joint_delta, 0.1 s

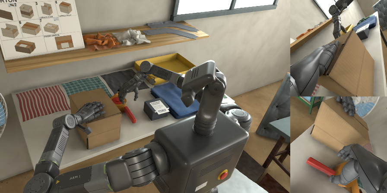R joints 82 17 -79 43 112 -71 -67, 609 -77 924, 0 1 -100, 7 100 1, 62, tips 15 8 124, 21 85 125, 4 85 125, -12 86 122, -28 88 109. L joints 43 57 -45 101 101 -40 -39, 506 187 939, 24 -36 -90, -50 75 -44, 29, tips 57 -103 75, 27 -143 98, 4 -153 102, -18 -144 98, -40 -123 85. Torso joints 302. Base. Camera -358 508 1805, 65 -47 -60, -52 -85 10

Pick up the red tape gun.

R492498501491496500486501t500500500i500500500m500500500r500500500l500501500 L503499494498492495507499t500501501i500500500m500501501r500502502l500500500 B500500500
